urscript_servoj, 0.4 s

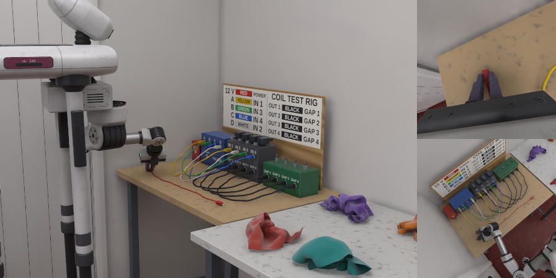R joints -108 76 94 113 145 93 -90, 531 489 17, 3 64 -77, 100 -5 0, 13. Torso joints 619. Base. Camera -157 -1826 617, 38 90 -19, 92 -39 0
servoj([-1.8910, 1.3206, 1.6440, 1.9664, 2.5246, 1.6188, -1.5739])
rq_move(225)
set_torso([0.619])
set_base([0.000, 0.000, 0.0000])

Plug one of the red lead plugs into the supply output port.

servoj([-1.9234, 1.3930, 1.5442, 2.0066, 2.4162, 1.5950, -1.4388])
rq_move(255)
